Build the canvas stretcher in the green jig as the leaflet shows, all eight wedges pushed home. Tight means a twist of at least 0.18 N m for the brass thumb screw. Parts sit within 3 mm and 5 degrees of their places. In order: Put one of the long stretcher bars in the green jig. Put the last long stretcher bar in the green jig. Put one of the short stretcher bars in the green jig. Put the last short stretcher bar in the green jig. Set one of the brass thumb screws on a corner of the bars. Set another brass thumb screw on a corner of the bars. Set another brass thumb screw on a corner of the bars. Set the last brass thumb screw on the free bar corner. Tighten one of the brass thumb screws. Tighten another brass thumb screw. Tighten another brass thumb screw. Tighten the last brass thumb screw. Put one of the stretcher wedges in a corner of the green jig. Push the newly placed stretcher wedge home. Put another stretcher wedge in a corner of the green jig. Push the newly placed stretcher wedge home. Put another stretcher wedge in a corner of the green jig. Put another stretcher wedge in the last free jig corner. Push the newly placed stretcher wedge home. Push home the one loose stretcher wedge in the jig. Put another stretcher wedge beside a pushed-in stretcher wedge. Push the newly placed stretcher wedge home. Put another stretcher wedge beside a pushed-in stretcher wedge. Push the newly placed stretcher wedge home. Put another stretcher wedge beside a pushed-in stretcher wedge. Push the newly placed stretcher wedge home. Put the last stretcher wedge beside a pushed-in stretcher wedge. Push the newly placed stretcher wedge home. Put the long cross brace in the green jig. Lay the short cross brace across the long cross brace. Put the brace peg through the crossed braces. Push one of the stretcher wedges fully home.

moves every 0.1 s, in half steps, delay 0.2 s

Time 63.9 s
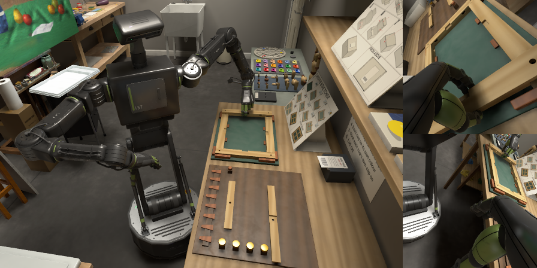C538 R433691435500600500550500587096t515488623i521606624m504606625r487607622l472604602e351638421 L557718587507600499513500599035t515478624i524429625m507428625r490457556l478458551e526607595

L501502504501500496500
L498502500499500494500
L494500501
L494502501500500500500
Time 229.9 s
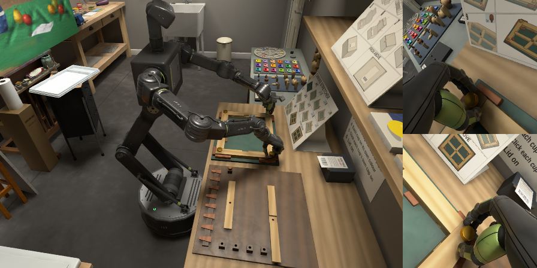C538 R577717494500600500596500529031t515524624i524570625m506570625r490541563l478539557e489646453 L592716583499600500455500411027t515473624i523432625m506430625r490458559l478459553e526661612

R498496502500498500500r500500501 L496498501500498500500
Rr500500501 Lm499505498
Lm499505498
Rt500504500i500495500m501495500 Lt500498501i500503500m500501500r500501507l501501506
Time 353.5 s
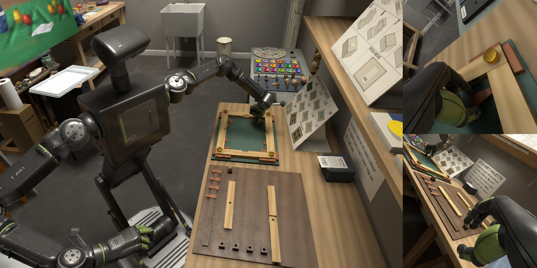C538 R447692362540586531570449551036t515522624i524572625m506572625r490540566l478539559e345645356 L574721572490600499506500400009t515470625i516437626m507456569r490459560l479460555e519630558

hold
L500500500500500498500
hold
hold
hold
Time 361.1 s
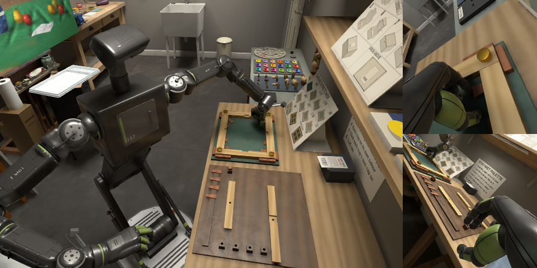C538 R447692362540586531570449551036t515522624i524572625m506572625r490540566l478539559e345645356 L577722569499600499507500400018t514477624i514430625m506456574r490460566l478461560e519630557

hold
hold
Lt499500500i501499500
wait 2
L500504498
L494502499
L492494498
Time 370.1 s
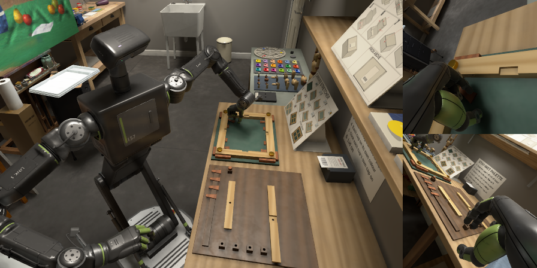C538 R447692362540586531570449551036t515522624i524572625m506572625r490540566l478539559e345645356 L544720569499600500536500407018t515476624i515430625m506456574r490460566l478461560e503622569

L496510499500512500500
L498508500
hold
L500502500i500499500
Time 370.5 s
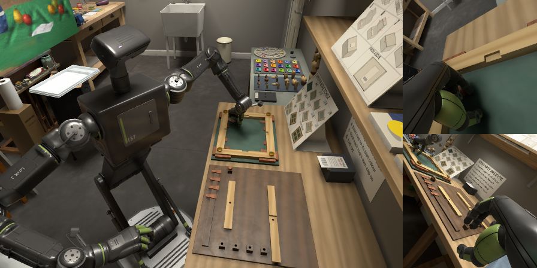C538 R447692362540586531570449551036t515522624i524572625m506572625r490540566l478539559e345645356 L544722568499600500523500403018t515476624i515431625m506456574r490460566l478461560e503622569

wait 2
L498504500
hold
L496504501500500500500
L495504503i500499501
L493504503t499500500
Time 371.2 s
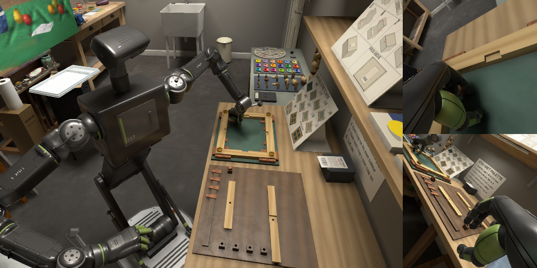C538 R447692362540586531570449551036t515522624i524572625m506572625r490540566l478539559e345645356 L544722568500600500523500403018t515476624i515431625m506456574r490460566l478461560e503622569

L493504505
L493504505
L491504504i498496500
L491504506t498498500
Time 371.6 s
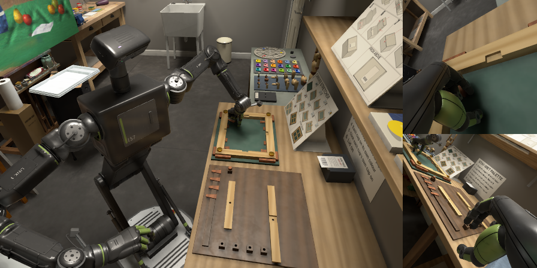C538 R447692362540586531570449551036t515522624i524572625m506572625r490540566l478539559e345645356 L544722568500600500522500402018t515477624i516433625m506456574r490460566l478461560e502621569

L491504506t498498500i498495501
L491504506i498495501
Li499495501
Lt498497500
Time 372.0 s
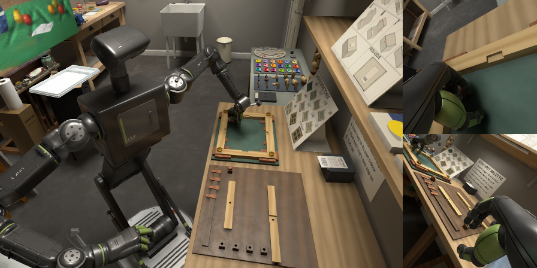C538 R447692362540586531570449551036t515522624i524572625m506572625r490540566l478539559e345645356 L543722569501600500522500402019t516478625i515432625m506456574r490460566l478461560e502621569

Li499494501
Li499493501
L495502503t497497499
L497502504t497496499
L497500504
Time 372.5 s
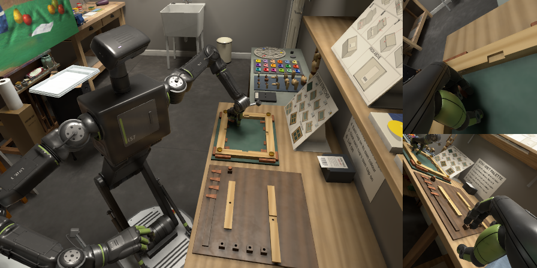C538 R447692362540586531570449551036t515522624i524572625m506572625r490540566l478539559e345645356 L543722569500600500522500403018t515476625i515431626m506456574r490460566l478461560e502621569

L497500504t501501500
L497500506t502502500i499495500
hold
hold
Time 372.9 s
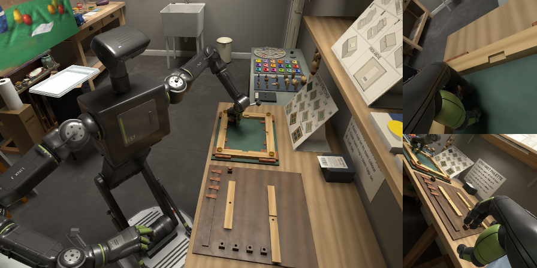C538 R447692362540586531570449551036t515522624i524572625m506572625r490540566l478539559e345645356 L542722569500600500522500403017t514475624i515429626m506456574r490460566l478461560e502621569

hold
L498500502
hold
L498500502i499497500
L497500504i499497501
L497500506
L498500508
L498500508
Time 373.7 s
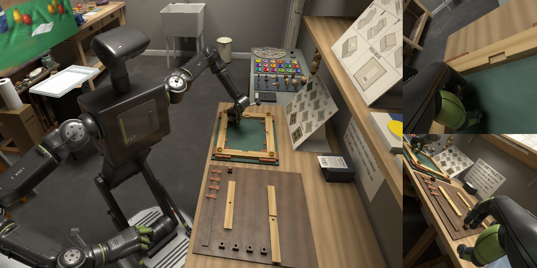C538 R447692362540586531570449551036t515522624i524572625m506572625r490540566l478539559e345645356 L542722570500600500523500403017t515476624i515430625m506456574r490460566l478461560e501621570

L498500508
L498500508i500496500
L498500508
L499500506i500496500
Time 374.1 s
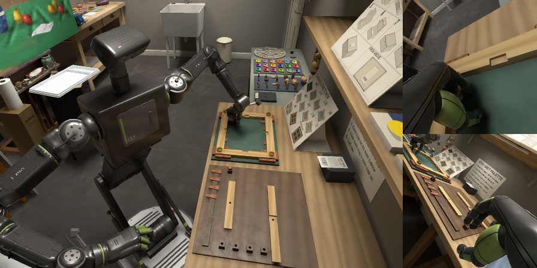C538 R447692362540586531570449551036t515522624i524572625m506572625r490540566l478539559e345645356 L542722571500600500523500403017t515476624i515430626m506456574r490460566l478461560e501620570

hold
Li500498500
hold
hold
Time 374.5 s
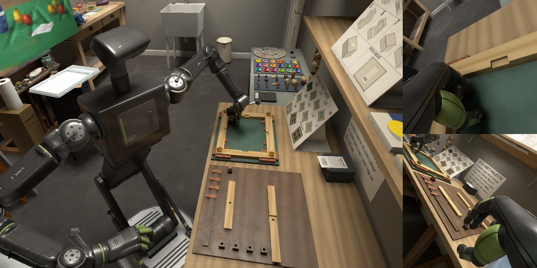C538 R447692362540586531570449551036t515522624i524572625m506572625r490540566l478539559e345645356 L542722572500600500523500403018t515476624i515428625m506456574r490460566l478461560e501620570

Li499499500
Li499500500
L498500502i500500501
L493500503i500501501
L491498502
L491500502
hold
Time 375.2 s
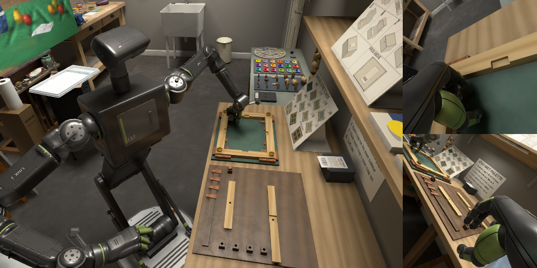C538 R447692362540586531570449551036t515522624i524572625m506572625r490540566l478539559e345645356 L542722573500600500523500403018t515476624i515430626m506456574r490460566l478461560e500620570

L494500501i499499500
hold
hold
hold
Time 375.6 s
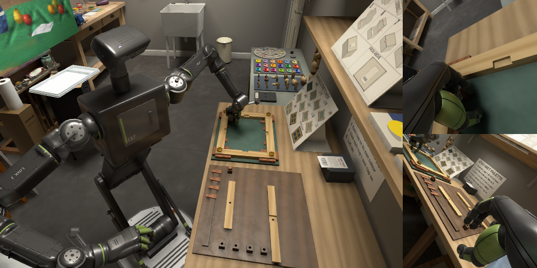C538 R447692362540586531570449551036t515522624i524572625m506572625r490540566l478539559e345645356 L541722573500600500523500403017t515476624i515431626m506456574r490460566l478461560e500620570

L502498498i499498499
L507494497
L507484495
L505470495
L501450496i500501500
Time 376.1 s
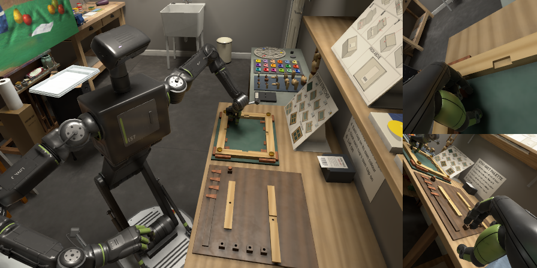C538 R447692362540586531570449551036t515522624i524572625m506572625r490540566l478539559e345645356 L542721573500600500523500403018t515476624i515430625m506456574r490460566l478461560e500620570

L498434491e462484515
L494434468
L491446439
L488468414
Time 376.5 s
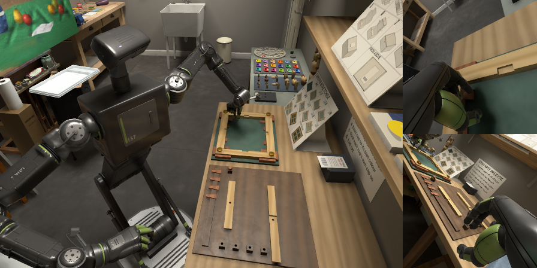C538 R447692362540586531570449551036t515522624i524572625m506572625r490540566l478539559e345645356 L542710571500600500523500403018t515476624i515430625m506456574r490460566l478461560e493616573

L485488397
L484500393
L485500397
L487500410
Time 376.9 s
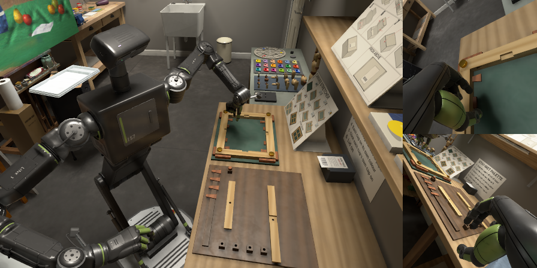C538 R447692362540586531570449551036t515522624i524572625m506572625r490540566l478539559e345645356 L539704552500600500523500403018t515476624i515430625m506456574r490460566l478461560e500619570

L488500426
L492500458
L497498485
hold
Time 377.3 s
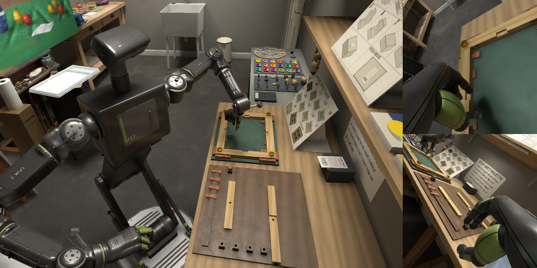C538 R447692362540586531570449551036t515522624i524572625m506572625r490540566l478539559e345645356 L536705534500600500523500403018t515476624i515430625m506456574r490460566l478461560e509623565

hold
hold
hold
L500500500
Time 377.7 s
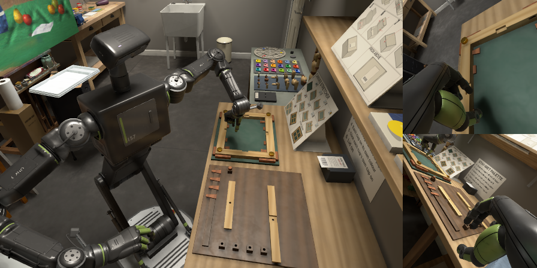C538 R447692362540586531570449551036t515522624i524572625m506572625r490540566l478539559e345645356 L536705534500600500523500403018t515476624i515430625m506456574r490460566l478461560e509623565

hold
L500500500
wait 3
B496505501
B490515504
B483526507
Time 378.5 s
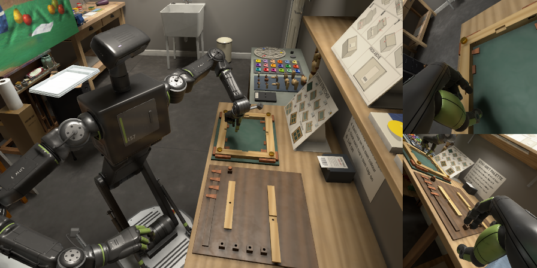C538 R447692362540586531570449551036t515522624i524572625m506572625r490540566l478539559e346645357 L536705534500600500523500403018t515476624i515430625m506456574r490460566l478461560e509623566

B477535509
B471543511
B467549512
L500498502 B465552513
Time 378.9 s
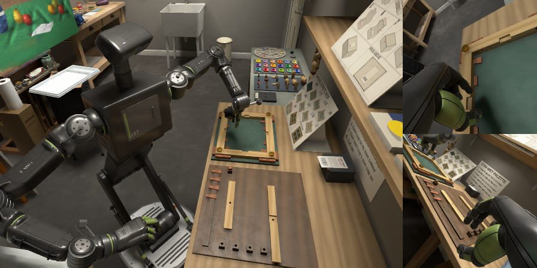C538 R452692377539586532568449552036t515522624i524572625m506572625r490540566l478539559e351645372 L538705550500600500525500403018t515476624i515430625m506456574r490460566l478461560e509623585

B464553514
B465551514
B467548513
B471543511
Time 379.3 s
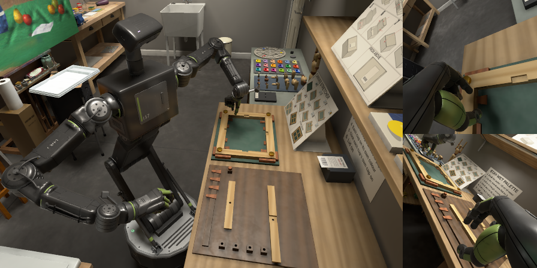C538 R461692406538586533566449555036t515522624i524572625m506572625r490540566l478539559e361645396 L539705583500600500529500404018t515476624i515430625m506456574r490460566l478461560e510623616

B476536509
B482527507
B488517505
B495507502
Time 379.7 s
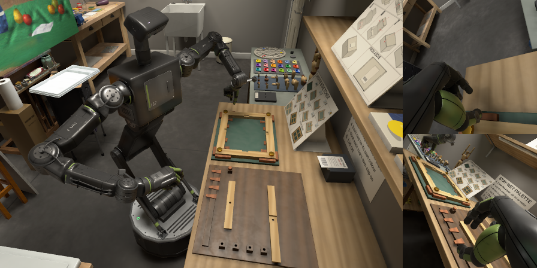C538 R467692429537586534565450557036t515522624i524572625m506572625r490540566l478539559e366645414 L539705608500600500532500405018t515476624i515430625m506456574r490460566l478461560e509623637

hold
hold
hold
hold
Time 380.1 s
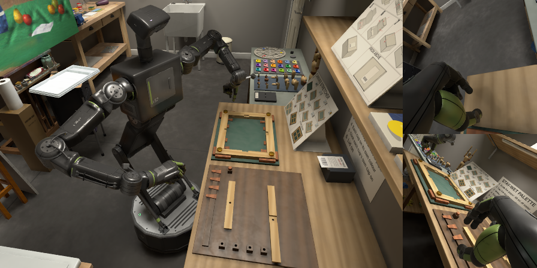C538 R467692432537586535564449557036t515522624i524572625m506572625r490540566l478539559e367645416 L539705611500600500532500405018t515476624i515430625m506456574r490460566l478461560e509623640

hold
hold
hold
hold
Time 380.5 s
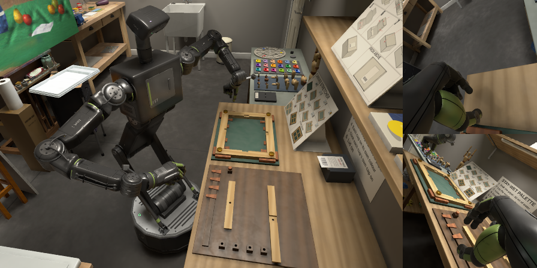C538 R468692432537586535564449558036t515522624i524572625m506572625r490540566l478539559e367645416 L539705611500600500532500405018t515476624i515430625m506456574r490460566l478461560e509623640

L502498480500516500500
L506500460500532500500
L507502440500546500500
L510504427500554500500
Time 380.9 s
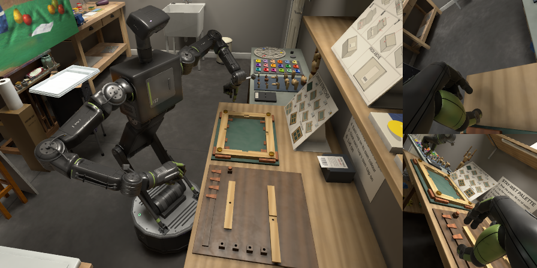C538 R467692432537586535564449558036t515522624i524572625m506572625r490540566l478539559e367645416 L540705609500600500525500403018t515476624i515430625m506456574r490460566l478461560e511624639

L512504419500560500500
L510502414500562500500
L510502414500564500500
L508504414500564500500
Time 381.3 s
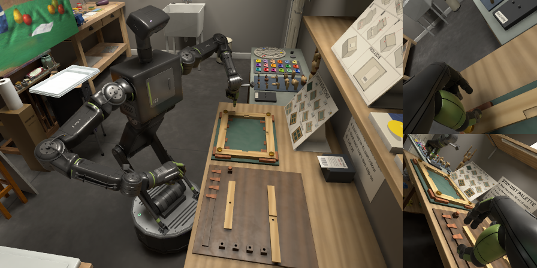C538 R468692432537586535564449558036t515522624i524572625m506572625r490540566l478539559e367645416 L542706593500600501483501401018t515476624i515430625m506456574r490460566l478461560e521630632

L507504412498564500500
L507504410498564500500
L507502410498562500500
L505502409500562498500e535522454
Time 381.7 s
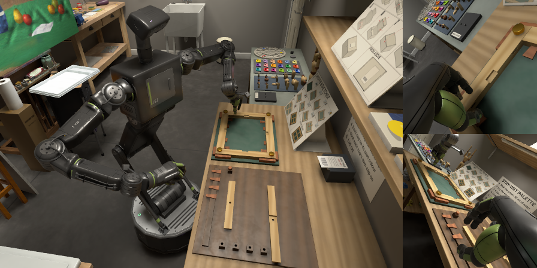C538 R468692432537586535564449558036t515522624i524572625m506572625r490540566l478539559e367645416 L544707573500600501440501420018t515476624i515430625m506456574r490460566l478461560e530637623

L504502407500564498500
L502504405498564500500
L501504402498562500500
L499502402498562500500
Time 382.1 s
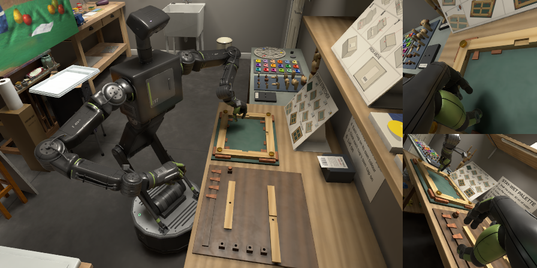C538 R468692432537586535564449557036t515522624i524572625m506572625r490540566l478539559e367645416 L546708553501600502410501457018t515476624i515430625m506456574r490460566l478461560e537642612

L497502398500564500500
L494502395500564500500e524506448
L490502392498564500500e523502445
L488502392498564500500e520502441
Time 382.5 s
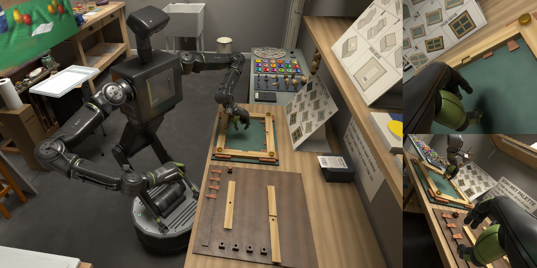C538 R468692432537586535564449558036t515522624i524572625m506572625r490540566l478539559e367645416 L546709531501600502400501504018t515476624i515430625m506456574r490460566l478461560e542645601

L483502389498562502500
L479502386498562502500
L472502383498562500500
L464500383498562500500e512498417
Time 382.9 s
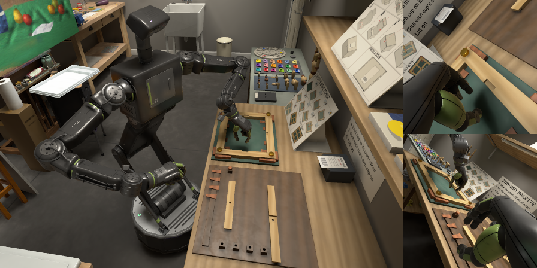C538 R468692432537586535564449557036t515522624i524572625m506572625r490540566l478539559e367645416 L543710506501600501413500549018t515476624i515430625m506456574r490460566l478461560e546646587

L455500385500562502500e509492412
L451498387500558502500e503494409
L444498389498556502500e496496405
L439498393498554502500e490494404
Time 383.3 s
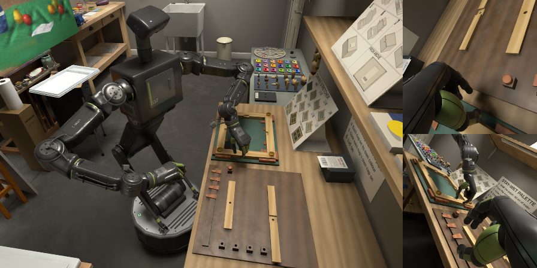C538 R468692431537586535564449557036t515522624i524572625m506572625r490540566l478539559e367645416 L535710480502600501445500583018t515476624i515430625m506456574r490460566l478461560e548645567

L437498392498552502500e481496399
L437498394500548502500e473496397
L440498399498544502500e466492400
L445500406498538502500
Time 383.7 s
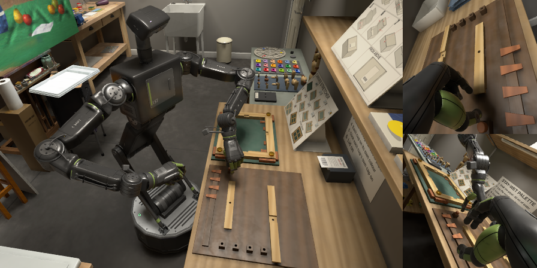C538 R467692431537586535564449557036t515522624i524572625m506572625r490540566l478539559e366645416 L522711456501600500482500598018t515476624i515430625m506456574r490460566l478461560e544644545

L454508422498532500500
L465516440498524500500
L479526463500516502500
L491530484500508502500
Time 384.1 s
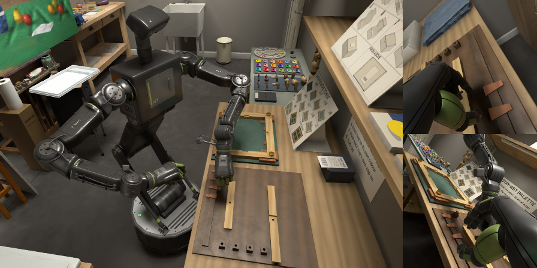C538 R467692431537586535564449557036t515522624i524572625m506572625r490540566l478539559e366644416 L511712436502600500510500600018t515476624i515430625m506456574r490460566l478461560e536644528

L498520498
L499506504498500500500
L499498504
hold
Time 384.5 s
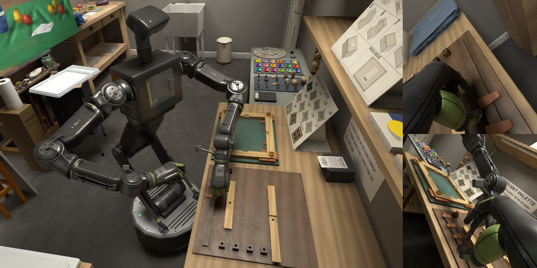C538 R467692431537586535564449557036t515522624i524572625m506572625r490540566l478539559e367645416 L509717432501600500515500599018t515476624i515430625m506456574r490460566l478461560e534648526

hold
hold
hold
L499496504
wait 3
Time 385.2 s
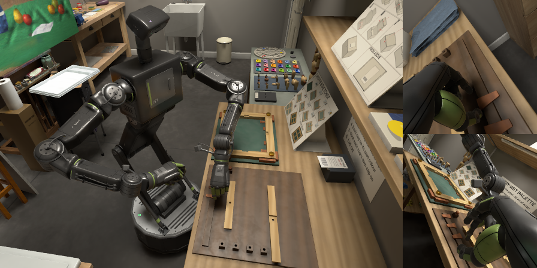C538 R467692431537586535564449557036t515522624i524572625m506572625r490540566l478539559e367645416 L509717432501600500515500599018t515476624i515430625m506456574r490460566l478461560e534647526

L482498517
L462498529
L450498535500498500500e505498505
L450500537e505500507
L462512529500498500500e499512504
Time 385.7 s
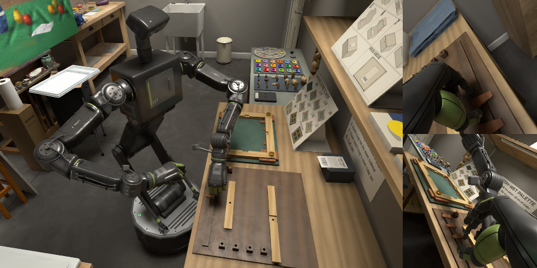C538 R467692431537586535564449557036t515522624i524572625m506572625r490540566l478539559e366645416 L503717436501600500515500599018t515476624i515430625m506456574r490460566l478461560e535647528

L476526520500498500500
L490524510
L499516504
L510508502
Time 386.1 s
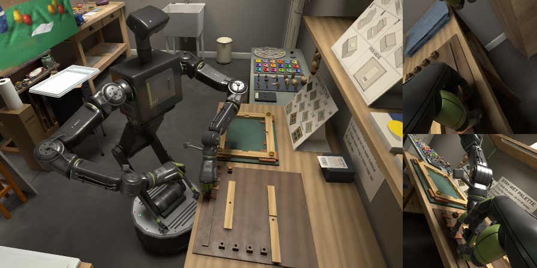C538 R467692431537586535564449557036t515522624i524572625m506572625r490540566l478539559e367645416 L496721441501600500513500599018t515476624i515430625m506456574r490460566l478461560e535651529

L516502501
L514498501
L510496500
hold
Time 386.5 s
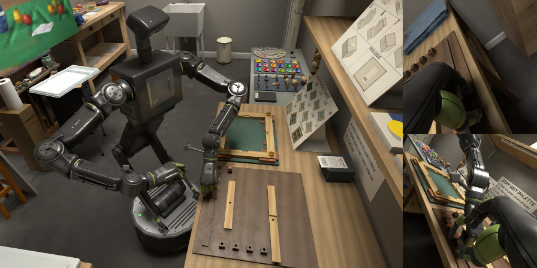C538 R467692431537586535564449557036t515522624i524572625m506572625r490540566l478539559e367645416 L499723441501600500513500599018t515476624i515430625m506456574r490460566l478461560e535651529

L502494502
L499488504
L500480502
L511476494
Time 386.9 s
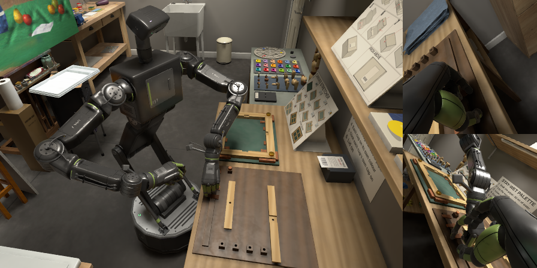C538 R467692431537586535564449557036t515522624i524572625m506572625r490540566l478539559e367645416 L499722441501600500513500599018t515476624i515430625m506456574r490460566l478461560e535650530

L525478485500502500500
L539486475
L547494468500502500500
L539508475500502500500
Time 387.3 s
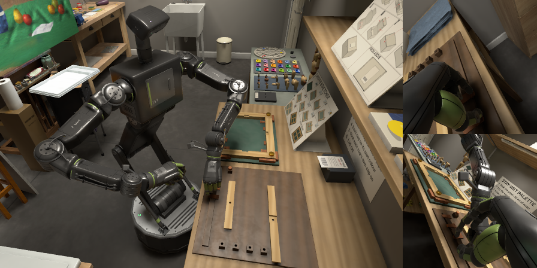C538 R467692431537586535564449557036t515522624i524572625m506572625r490540566l478539559e367645416 L503718438501600500514500599018t515476624i515430625m506456574r490460566l478461560e535647528

L525520485
L511520496e490510488
L500512500e493504493
L498506502e495506495
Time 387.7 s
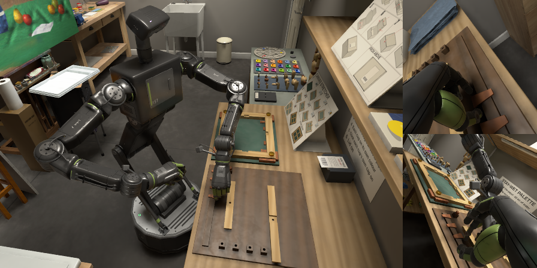C538 R467692431537586535564449557036t515522624i524572625m506572625r490540566l478539559e366645416 L511721433501600500515499599018t515476624i515430625m506456574r490460566l478461560e533649526

L497504504e496504497
hold
hold
hold
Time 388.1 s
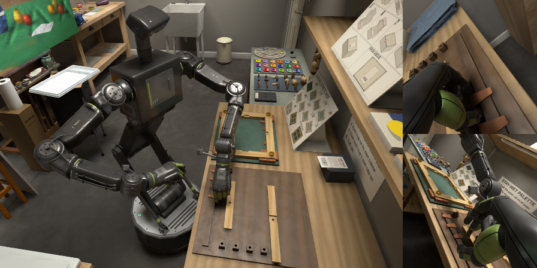C538 R467692431537586535564449557036t515522624i524572625m506572625r490540566l478539559e366645416 L510723433501600500515500599018t515476624i515430625m506456574r490460566l478461560e533649526

Lt500496500i500503500
hold
Lt500496500i500504500
Lt500496500i500504500
hold
